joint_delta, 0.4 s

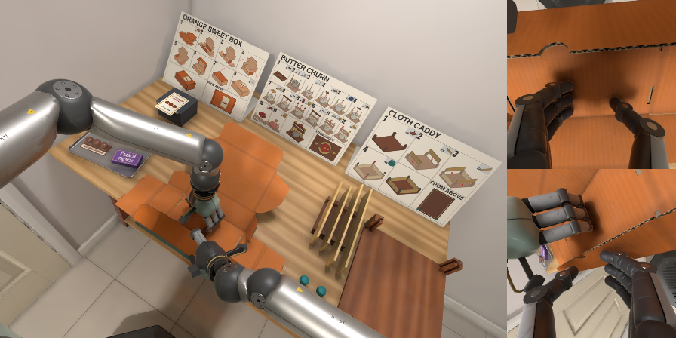R joints 74 36 -109 120 -22 -31 -94, 441 47 74, 32 60 -73, -35 -64 -68, 40, tips 0 -30 145, 23 21 145, 0 28 147, -23 28 147. L joints 84 20 -108 83 -68 -3 55, 544 103 20, 0 0 -100, 13 99 0, 54, tips 0 37 145, 23 -36 146, 0 -35 146, -23 -35 146. Torso joints 766. Base. Camera 210 -106 828, 59 17 -79, 50 -85 19

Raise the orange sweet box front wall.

R471527476561570446442501t500500500i500503501m500500500r500500500 L490494492489508497493507t500502501i500495502m500495502r500494502 B500500500
